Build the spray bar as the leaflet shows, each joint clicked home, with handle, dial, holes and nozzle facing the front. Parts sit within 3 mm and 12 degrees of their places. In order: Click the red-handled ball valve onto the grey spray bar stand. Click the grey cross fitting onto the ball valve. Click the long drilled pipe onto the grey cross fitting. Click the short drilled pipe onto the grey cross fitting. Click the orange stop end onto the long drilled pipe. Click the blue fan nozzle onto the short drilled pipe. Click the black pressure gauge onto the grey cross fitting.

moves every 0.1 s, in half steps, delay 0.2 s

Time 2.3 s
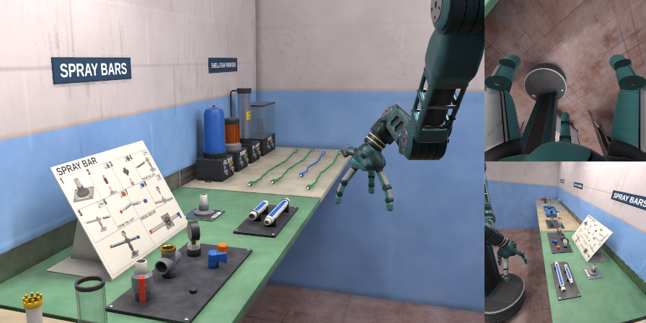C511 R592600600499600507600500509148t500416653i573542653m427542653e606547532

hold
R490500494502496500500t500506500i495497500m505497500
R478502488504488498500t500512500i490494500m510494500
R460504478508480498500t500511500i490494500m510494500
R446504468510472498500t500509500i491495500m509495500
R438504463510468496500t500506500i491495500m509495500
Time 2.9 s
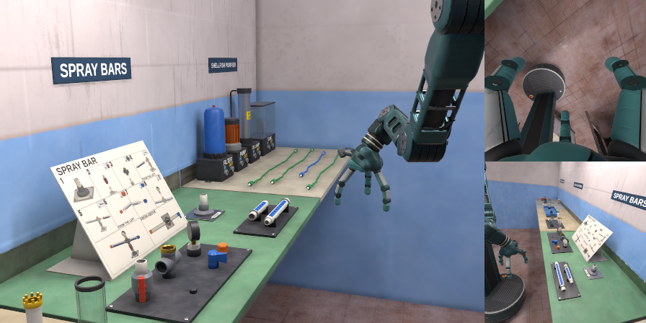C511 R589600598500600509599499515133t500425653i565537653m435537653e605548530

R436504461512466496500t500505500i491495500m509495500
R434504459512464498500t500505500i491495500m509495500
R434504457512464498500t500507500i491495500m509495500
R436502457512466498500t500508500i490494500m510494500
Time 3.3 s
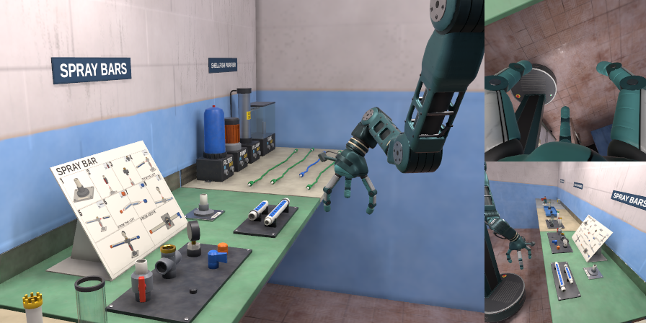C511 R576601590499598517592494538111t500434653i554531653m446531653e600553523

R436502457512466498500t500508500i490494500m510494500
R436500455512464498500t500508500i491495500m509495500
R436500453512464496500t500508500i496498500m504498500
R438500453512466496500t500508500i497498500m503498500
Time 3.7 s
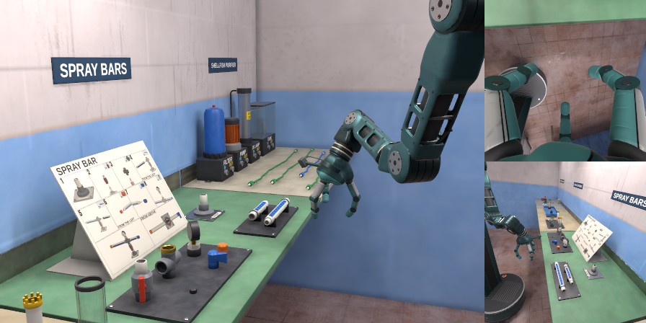C511 R561602581495596526579488560086t500443653i542525653m458525653e595556515

R438500453512466498500t500505500
R440498452512464498500t500510498i484490496m516491496
R440498450512464498500t500502500i499500500m501500500
R440498450512464498500t500508499i494497499m506497499
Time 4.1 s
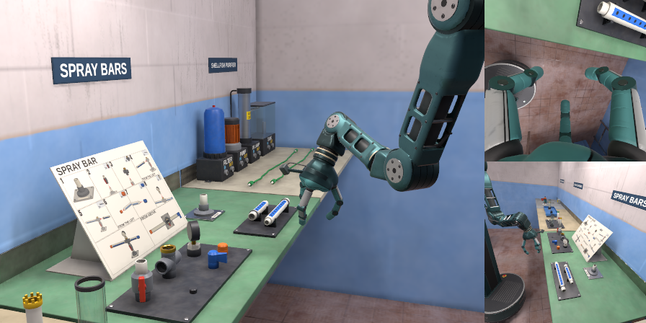C511 R548602571490594533560479577074t500452653i538522653m462522653e592558508

R442498448512464498500t500499500i507504501m493504501
R442496448512466498500t500499500
R442496448512466498500
R442496446512464500500
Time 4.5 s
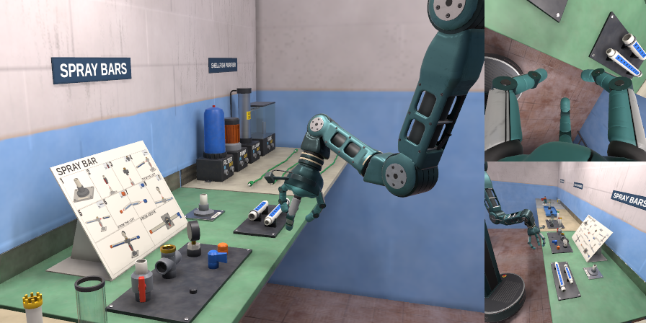C511 R535601560482591538537470588065t500457652i534520652m466520652e589560502

R444496444512464498500
R446496444512464498500
R444494446512464498500
R446494446512466498500
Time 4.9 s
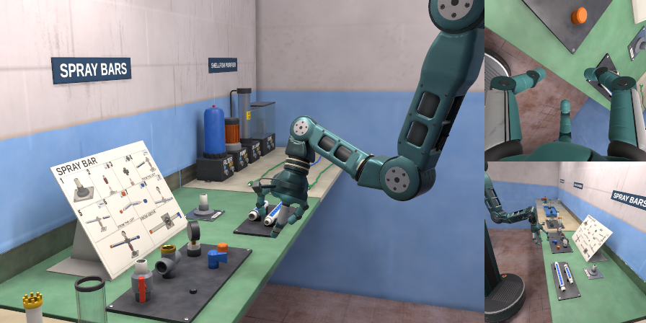C511 R522600548474587541513461591071t500456652i538522652m462522652e586560498

R446494444510466500500
R446494442510464500500
R446494442512464498500
R448494442512464498500
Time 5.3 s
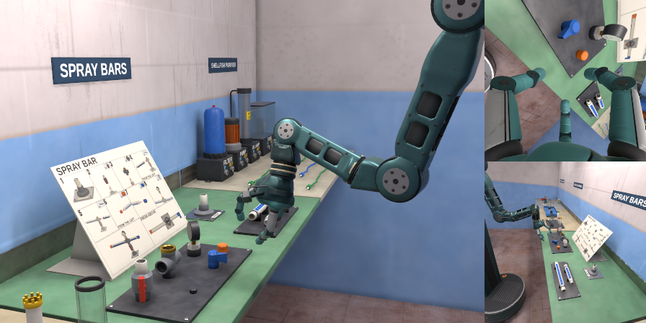C511 R509599536464584540489453588071t500456652i538522652m462522652e583560495

R448492440512464498500
R450492440512464500500
R450492440512466500500
R449490438512466500500
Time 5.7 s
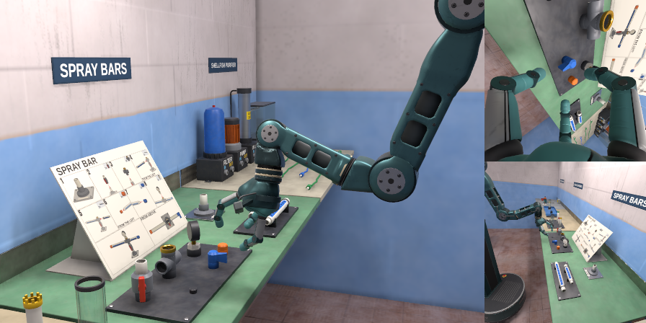C511 R498597523455581537465445576071t500456652i538522652m462522652e578559492

R449490438512464498500
R451490438514464498500
R451490436512464500500
R451488436512464500500
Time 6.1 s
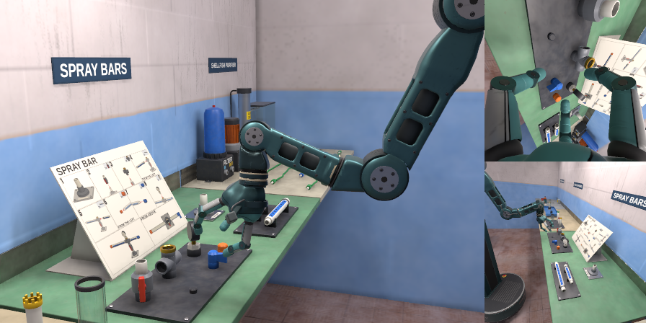C511 R487595510446578532447439559071t500456652i538522652m462522652e571557489

R453488436512466500500
R455488438512468500500
R460488442512468500500
R468490452510474498500
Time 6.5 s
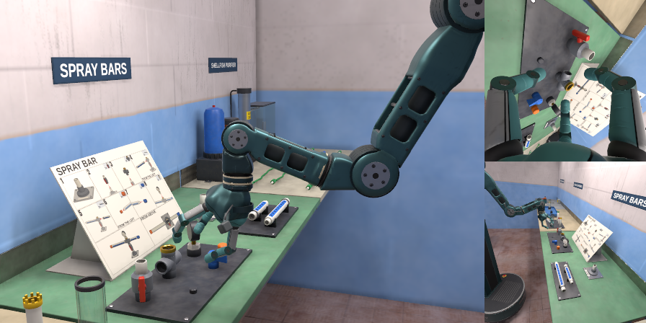C511 R476593496439575524434435537071t500456652i538522652m462522652e564554485

R476492464506480498500
R486494480504488500500
R496498492
hold
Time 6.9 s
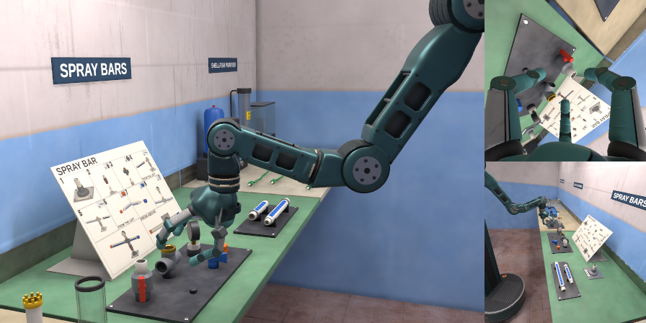C511 R469591486436575518428434521071t500456652i538522652m462522652e558551481

hold
hold
B505500500
B517500500
B529500500
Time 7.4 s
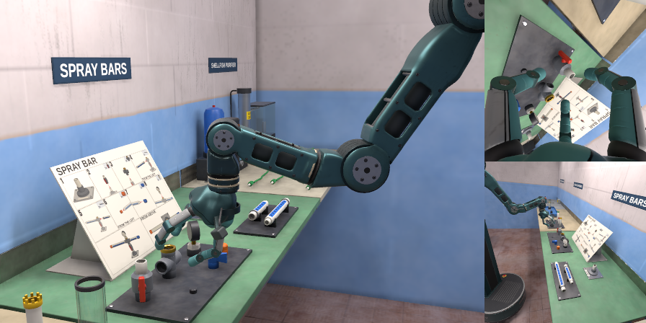C511 R469590486436574518428433520071t500456652i538522652m462522652e558550480

B532500500
B524500500
hold
hold
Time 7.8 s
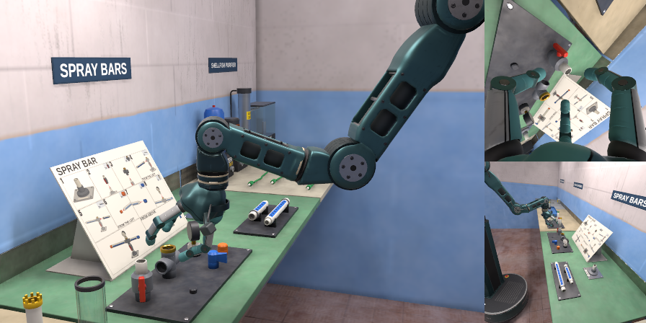C511 R462590492435574518428433520071t500456652i538522652m462522652e551550487

hold
hold
hold
hold
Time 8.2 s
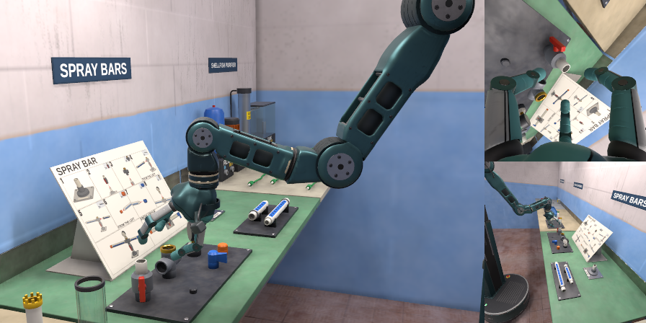C511 R460590494436574518428433520071t500456652i538522652m462522652e549550489

hold
hold
hold
R500514496
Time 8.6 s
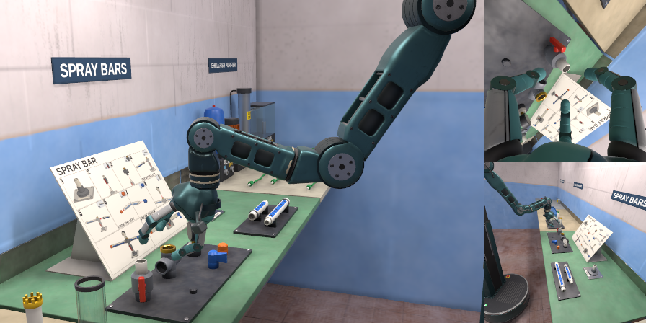C511 R459591495436575518428433520071t500456652i538522652m462522652e549550489

R492536500
R484556504
R480564504500498500500
R480558502
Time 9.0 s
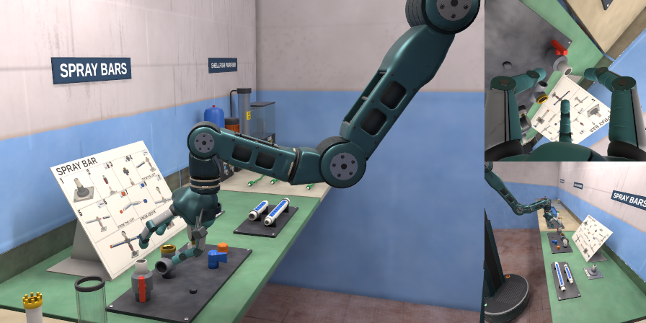C511 R459594494435574518428433520071t500456652i538522652m462522652e549550489

R482546500
R482536502
R480530504
R476526506
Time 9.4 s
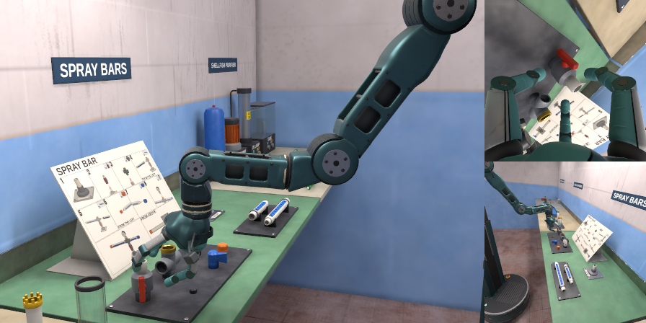C511 R455606495435574517428433519071t500456652i538522652m462522652e545548489

R478524506
R488514504
hold
hold
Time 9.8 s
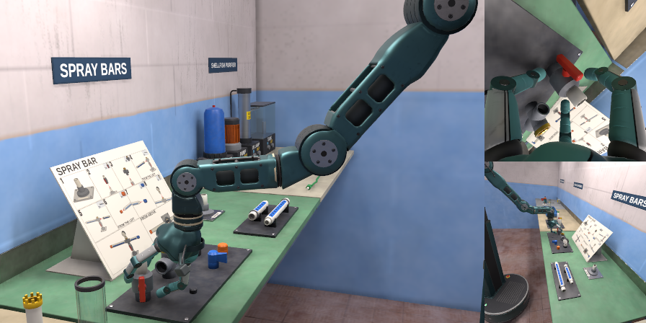C511 R450613496435574517428433519071t500456652i538522652m462522652e539544490

hold
Rt500505499i493496499m507496499
Rt500502500i498499500m502499500
Rt500504500i496498500m504498500
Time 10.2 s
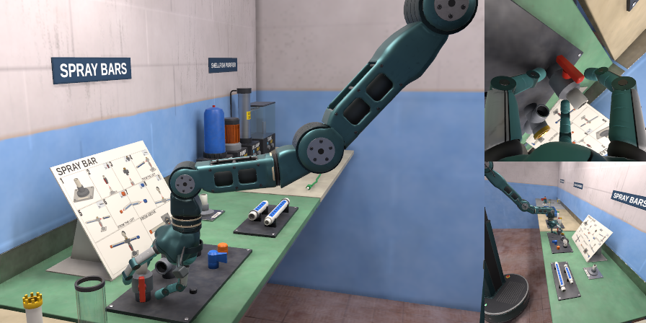C511 R450613496435574517428433519071t500456652i538522652m462522652e539543490

Rt500504501i497498501m503498501
R500500500
Rt500504500i496498500m504498500
Rt500505500i495497500m505497500
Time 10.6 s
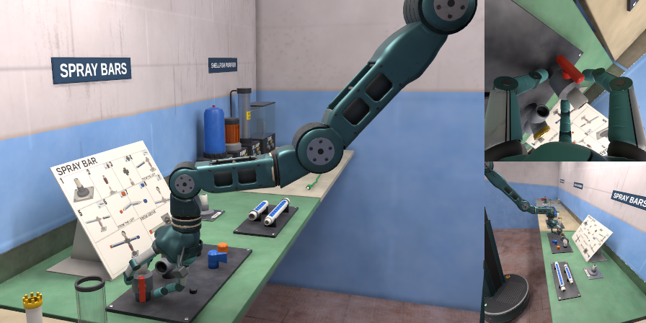C511 R450613496435574517428433519061t500460652i533519652m467519652e539543490

Rt500505500i495497500m505497500
Rt500505500i495497500m505497500
Rt500500499i495497500m500500499
Rt500510497i488493495m513493495
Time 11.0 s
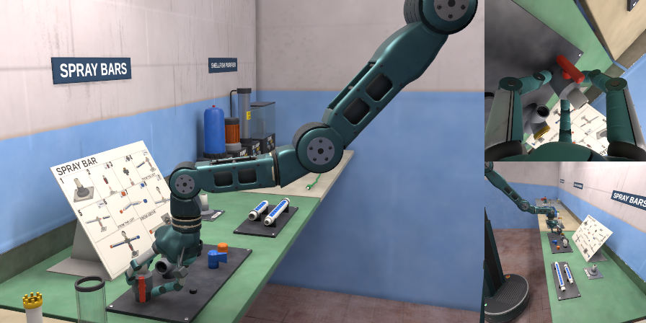C511 R450613496435574517428433519050t500466653i528516653m471517653e539543490

Rt500520493i476486488m526485488
Rt500528488i468481480m535480480
hold
Rt500524489
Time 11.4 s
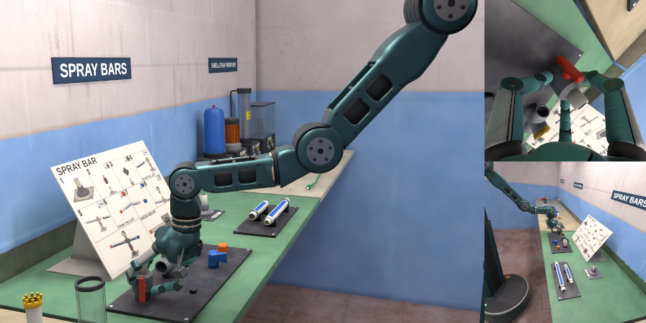C511 R450613496435574517428433519045t500469652i525515652m472516652e539543490

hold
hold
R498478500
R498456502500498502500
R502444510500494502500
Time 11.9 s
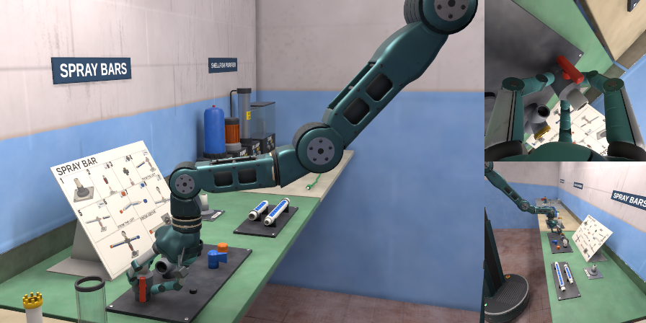C511 R450613496436575517428433519043t500471651i525514652m473516652e539543490

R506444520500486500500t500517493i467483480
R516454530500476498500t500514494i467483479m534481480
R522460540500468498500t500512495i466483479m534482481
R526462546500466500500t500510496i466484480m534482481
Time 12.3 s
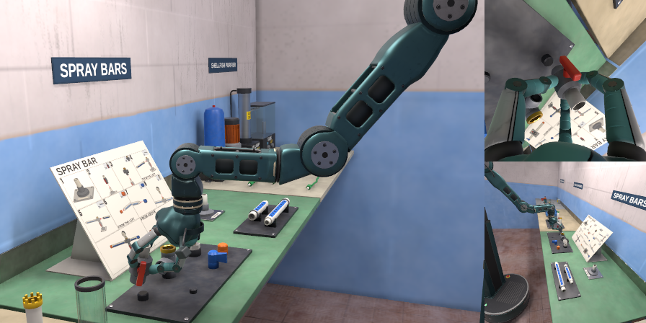C511 R450603498435574514427433515038t500479648i525514652m473516652e541545491

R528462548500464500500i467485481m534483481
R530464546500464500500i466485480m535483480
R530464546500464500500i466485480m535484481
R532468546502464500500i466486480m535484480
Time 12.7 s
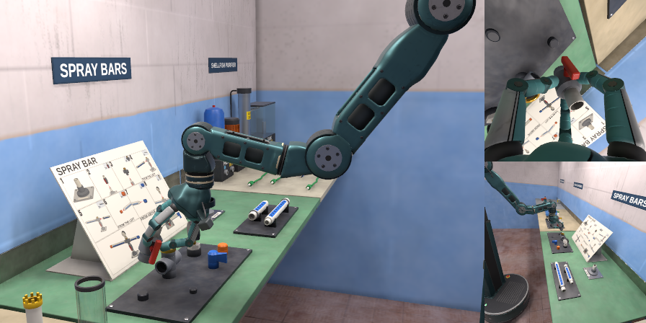C511 R456594507434575497425434497037t500479649i525514652m473516652e545548498

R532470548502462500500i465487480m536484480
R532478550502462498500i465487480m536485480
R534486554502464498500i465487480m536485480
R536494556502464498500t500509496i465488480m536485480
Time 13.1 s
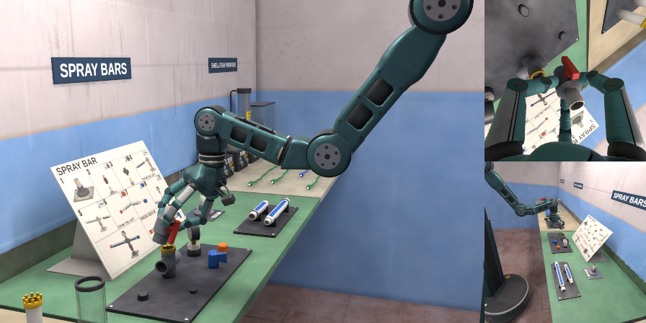C511 R463587516437575479429434476037t500479649i525514652m473516652e548548505

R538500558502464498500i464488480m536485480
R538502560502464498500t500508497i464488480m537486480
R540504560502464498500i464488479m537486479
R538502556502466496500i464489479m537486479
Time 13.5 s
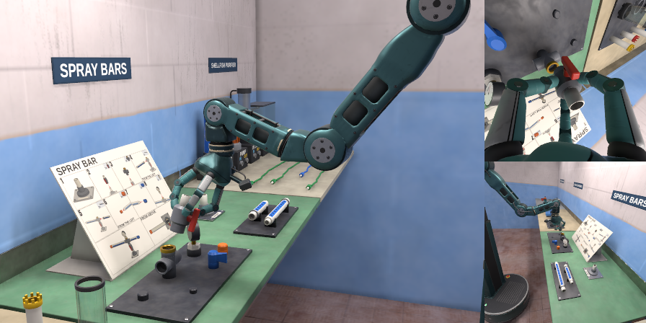C511 R471586528446576464437435457037t500479649i525514652m473516652e548546512

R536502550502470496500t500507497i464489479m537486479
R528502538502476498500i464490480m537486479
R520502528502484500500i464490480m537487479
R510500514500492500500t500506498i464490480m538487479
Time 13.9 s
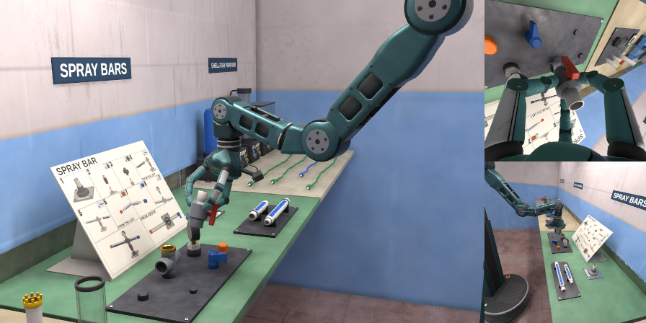C511 R479586539458578453449437442037t500479649i525514651m473516652e548543520

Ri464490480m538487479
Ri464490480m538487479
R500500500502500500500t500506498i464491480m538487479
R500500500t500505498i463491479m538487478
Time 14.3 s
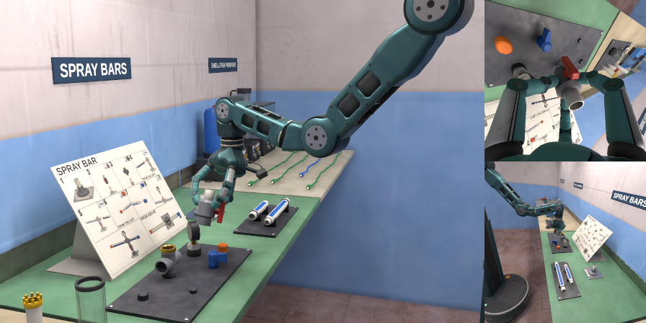C511 R482587543463578450453437438037t500479649i525514651m473516652e548542523

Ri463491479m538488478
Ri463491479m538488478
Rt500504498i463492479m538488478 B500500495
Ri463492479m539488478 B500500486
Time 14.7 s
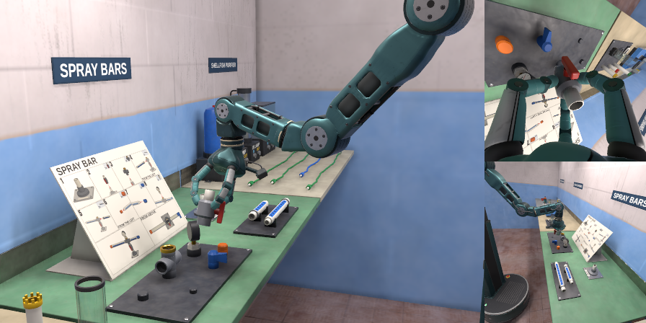C511 R482587543463578450453438437037t500479649i525514651m473516652e548542523

Rt500503499i463492479m539488478 B500500476
R502498502i463492479m539489478 B500500467
Ri463492479m539489478 B500500458
Ri463492479m539489478 B500500449
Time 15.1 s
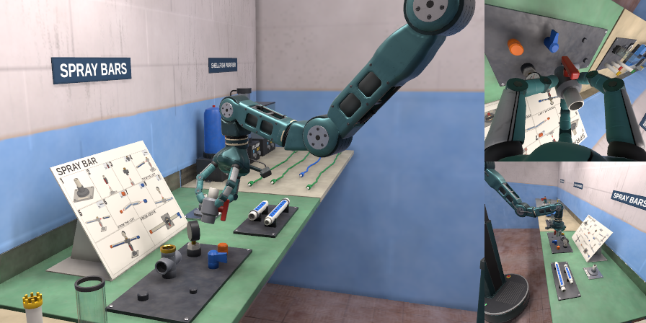C511 R486587549460578452450438440038t500478649i525514651m473516652e550542525

R502500502i463492479m539489478 B500500442
Ri463492479m539489478 B500500436
Rt500503500i463492480m540490478 B500500430
R502498502i463491480m540490478 B500500425
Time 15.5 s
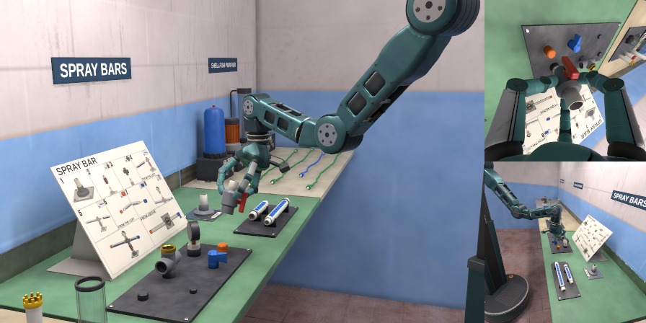C511 R499587568453578459441438448038t500478649i525514651m473516652e558542533

Ri463491479m540490477 B500500421
Ri463491480m540490478 B500500419
Ri463491480m540490478 B500500419
Ri463491480m540490478 B500500419
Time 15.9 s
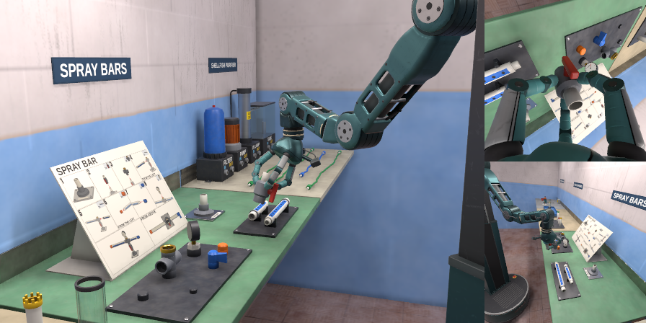C511 R523587591445578471431438463038t500478650i525514651m473516652e572542543

Ri463491480m540490478 B500500420
Ri463491480m540490478 B500500422
Rt499502499i463491480m540490478 B500500425
Ri463491480m540490478 B500500431
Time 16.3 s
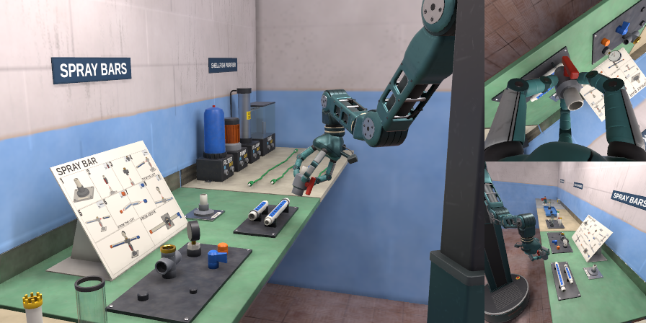C511 R553587608440578485424438481038t500478650i525514651m473516652e589542550

Rt499502499i463491480m540490478 B500500437
Rt499502499i463491479m540490477 B500500444
R498500498t499502499i463491479m540490477 B500500452
Rt499502499i463491479m540490477 B500500460
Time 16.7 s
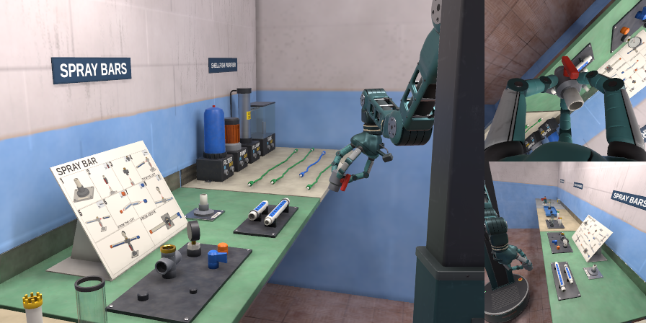C511 R581587617438578497422438496038t500478650i525514651m473516652e605542553

Ri463491480m540490478 B500500469
R498498500t499502500i463491480m540490478 B500500478
Rt499502500i463491479m540490478 B500500488
R496498500t499502500i463491479m540490478 B502500498
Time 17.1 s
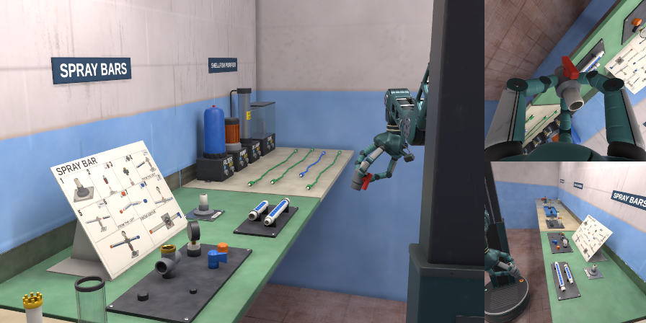C511 R596587619438578504422438505038t500478650i525514651m473516652e614542552

Rt499502499i463491479m540490477 B507500509
Rt499502499i463491479m540490477 B515500521
R498502504t499502499i463491479m540490477 B524501533
Rt499502500i463491479m540490478 B532501543
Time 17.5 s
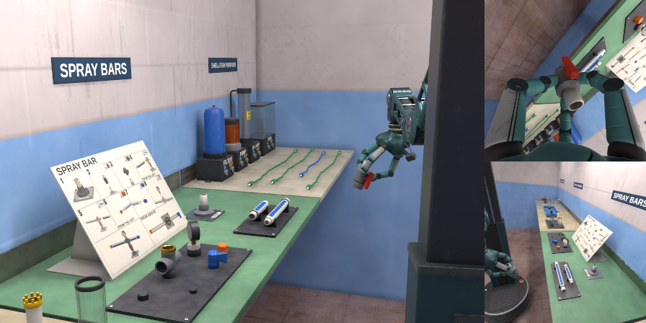C511 R596586620438578504422438505038t500478650i525514651m473516652e616542553

Rt499502500i463491479m540490478 B539502550
R498502504498498500500t499502500i463491479m540490478 B546503559
Rt499502499i463491479m540490477 B551503566
Rt499502499i463491479m540490477 B555504570
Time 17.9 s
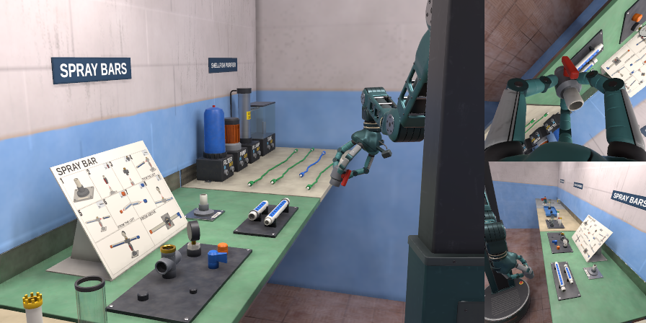C511 R578586632438578496422438494038t500478650i525514651m473516652e608542566

Rt499502499i463491479m540490477 B558504574
Rt499501500i463491479m540490478 B560504577
Rt499502500i463491479m540490478 B562505578
Rt499502500i463491479m540490478 B561505579
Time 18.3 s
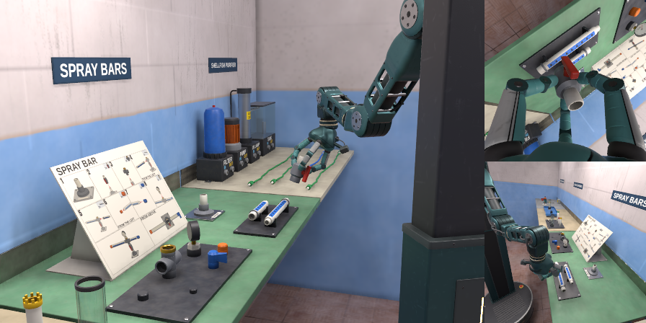C511 R547586646440578481425438477038t500478650i525514651m473516651e590542588

Rt499502500i463491479m540490478 B559504575
R498500498t499502499i463491479m540490478 B556504570
Rt499502499i463491479m540490478 B551504566
Rt499502499i463491479m540490478 B546503560
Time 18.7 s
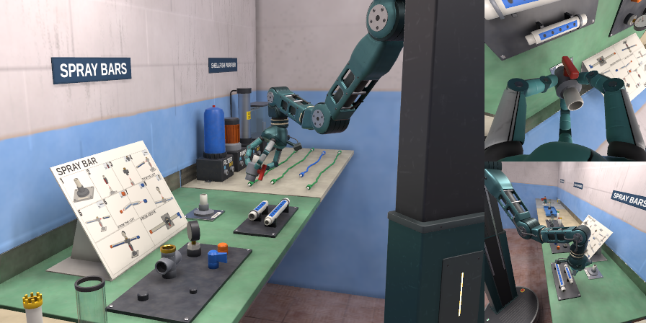C511 R510587653447578468432438461038t500478650i525514651m473516652e566542607

Rt499502500i463491479m540490478 B540503550
Rt499502500i463491479m540490478 B533502541
Rt499502500i463491479m540490478 B526502532
R504496498500502502500t499502499i463491479m540490478 B517501521
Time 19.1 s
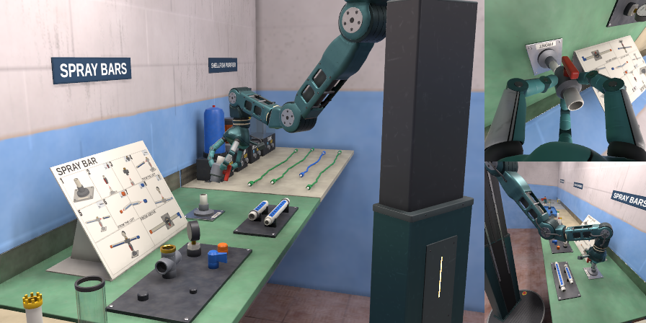C511 R482587652453578459440438449038t500478650i525514651m473516652e545542617

Rt499502499i463491479m540490478 B509501510
R508496498t499502499i463491479m540490478
Rt499502500i463491479m540490478
Rt499502500i463491479m540490478
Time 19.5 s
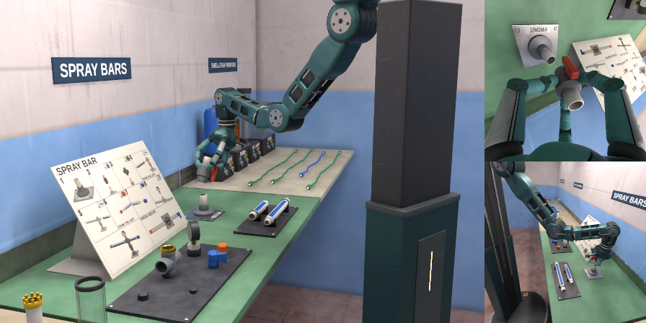C511 R474587652455578457443437447038t500478650i525514651m473516652e536542620

Rt499502499i463491479m540490478
Rt499502499i463491479m540490478
Rt499502499i463491479m540490478
Rt499502500i463491479m540490478
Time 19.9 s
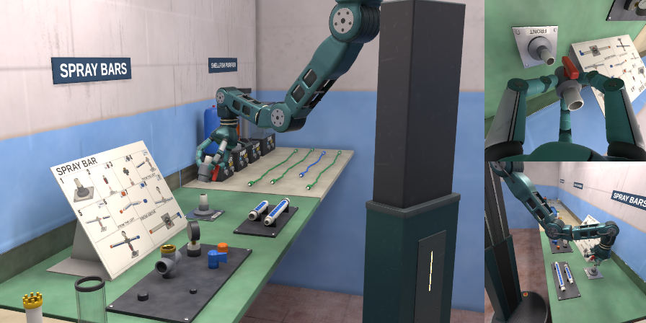C511 R475587651454578457443437447038t500478650i525514651m473516652e536542620

Rt499501500i463491479m540490478
Rt499502500i463491479m540490478
Rt499502499i463491479m540491478 B500500500
R498502500502500496500t499502499i463491479m540491478
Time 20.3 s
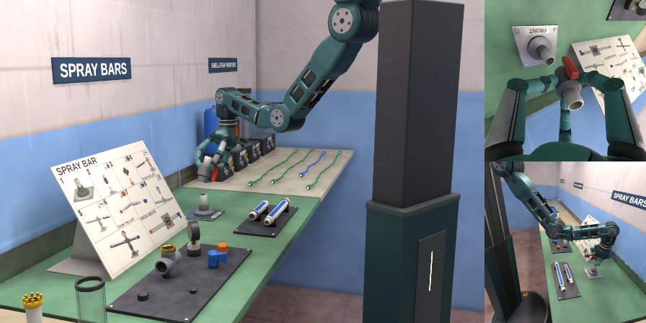C511 R475587651454578457443437447038t500478650i525514651m473516652e536542620

R496506498508500492500t499502499i463491479m540491478
R494508496512498488500t499502500i463491479m540491478
R494508494512498486500t499502500i463491479m540491478
R494508494514500486500t499502500i463491479m540491478
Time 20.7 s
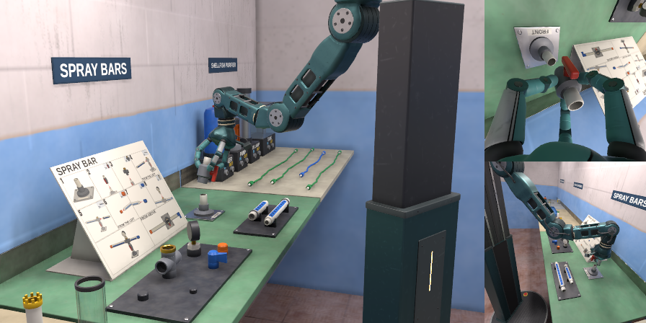C511 R474588651458581460441442444038t500478650i525514651m473516652e535542620

R496510494514500486500t499502499i463491479m540491478
R494510494512498486500t499502499i463491479m540491478
R494510496512498486500t499502499i463491479m540491478
R494510496514498486500t499502499i463491479m540491478
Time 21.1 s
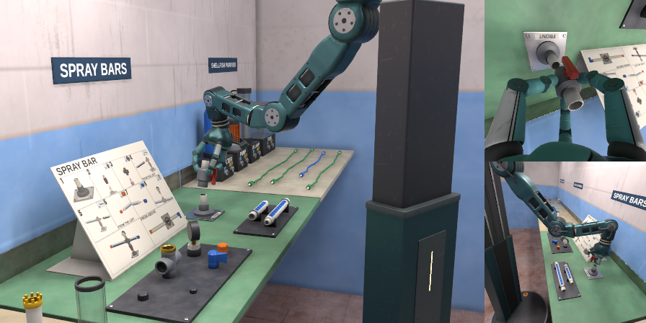C511 R473590650467589468436454439038t500478650i525514651m473516652e532541617

R494508496514500486500t499502500i463491479m540491478
R494510496510500490500t499502500i463491479m540491478
R498516496506500494500t499502500i463491479m540491478
R500514498t499502499i463491479m540491478
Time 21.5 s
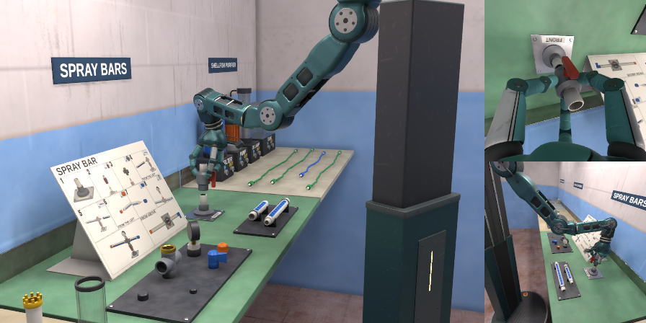C511 R472592650477594476432467434038t500478650i525514651m473516652e527540614

R500508500t499502499i463491479m540491478
Rt499502499i463491479m540491478
Rt499502499i463491479m540491478
Rt499502499i463491479m540491478
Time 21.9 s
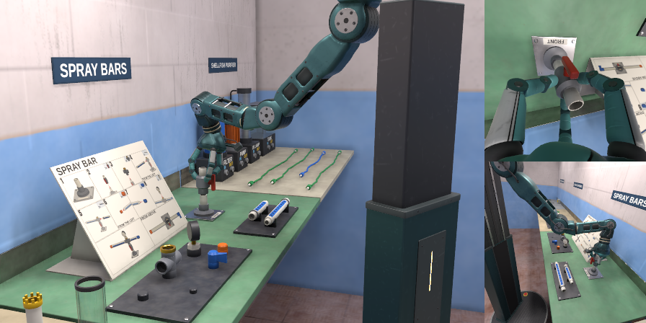C511 R472595649479595478432469434038t500478650i525514651m473516652e527540613

R502502500t499502500i463491479m540491478
R502506500t499502500i463491479m540491478
R502510500t499502500i463491479m540491478
R502510500t499502499i463491479m540491478
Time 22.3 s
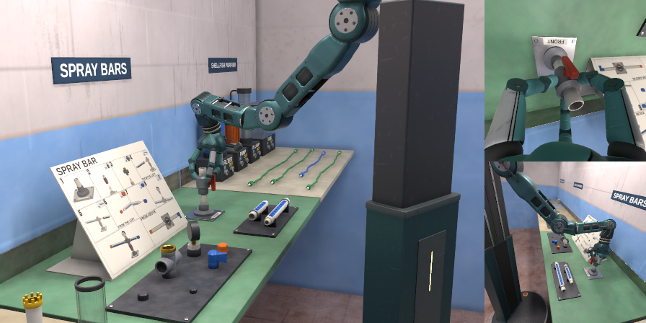C511 R472595649479595478432469434038t500478650i525514651m473516652e527540613

R500510500t499502499i463491479m540491478
R500512500t499502499i463491479m540491478
R500510500t499502499i463491479m540491478
Rt499502500i463491479m540491478
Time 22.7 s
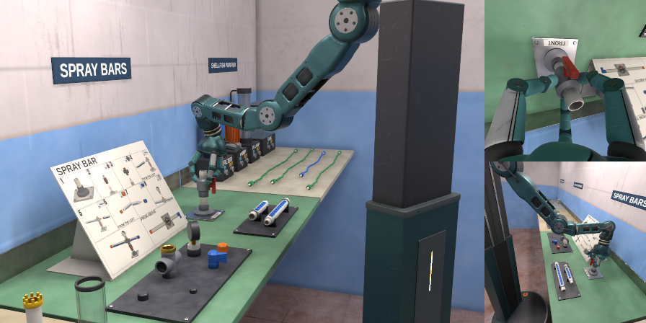C511 R472598649479595478432469434038t500478650i525514651m473516652e527540613

Rt499502500i463491479m540491478
Rt499502500i463491479m540491478
Rt499502499i463491479m540491478
R500504500t499502499i463491479m540491478
